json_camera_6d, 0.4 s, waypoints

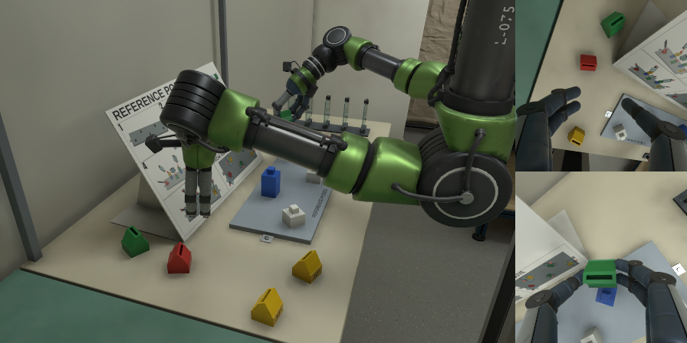R 71 -150 1195, -39 70 59, 71 -17 68, 34, tips 0 -25 144, 12 26 146, -12 27 146. L -101 42 774, -7 77 63, -2 -63 77, 58, tips 0 38 145, 12 -37 146, -12 -37 147. Base. Camera 550, 0 -88 -47
{"right": {"position": [0.071, -0.150, 1.195], "rotation": [-0.580, -0.690, 0.434, 0.715, -0.175, 0.677], "gripper": 0.034, "thumb": [0.000, -0.025, 0.144], "index": [0.012, 0.026, 0.146], "middle": [-0.012, 0.027, 0.146]}, "left": {"position": [-0.101, 0.042, 0.774], "rotation": [-0.997, -0.041, -0.062, -0.022, -0.633, 0.774], "gripper": 0.058, "thumb": [0.000, 0.038, 0.145], "index": [0.012, -0.037, 0.146], "middle": [-0.012, -0.037, 0.147]}, "base": [0.000, 0.000, 0.000]}

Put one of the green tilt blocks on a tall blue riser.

{"right": {"position": [0.099, -0.129, 1.162], "rotation": [-0.402, -0.743, 0.536, 0.856, -0.097, 0.507], "gripper": 0.019, "thumb": [0.000, -0.007, 0.138], "index": [0.012, 0.009, 0.141], "middle": [-0.012, 0.010, 0.141]}, "left": {"position": [-0.101, 0.042, 0.774], "rotation": [-0.997, -0.044, -0.057, -0.016, -0.634, 0.773], "gripper": 0.059, "thumb": [0.000, 0.038, 0.145], "index": [0.012, -0.037, 0.146], "middle": [-0.012, -0.038, 0.146]}, "base": [0.000, 0.000, 0.000]}
